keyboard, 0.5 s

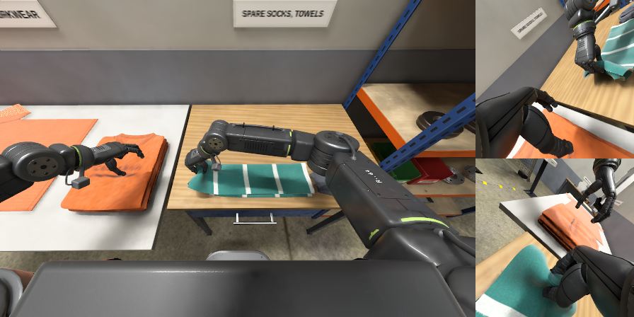R -143 511 297, 3 100 0, -100 3 0, 5, tips 12 21 104, 19 38 104, 6 38 105, -8 36 47, -18 35 43. L -342 430 278, 7 99 12, -50 14 -85, 60, tips 12 -3 104, 20 -76 105, 5 -76 105, -8 -34 55, -18 -33 50. Base. Head 0 55. Camera 1402, 0 82 57, 100 0 0

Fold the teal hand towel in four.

R> a7 r33 j2 x5 L> x1
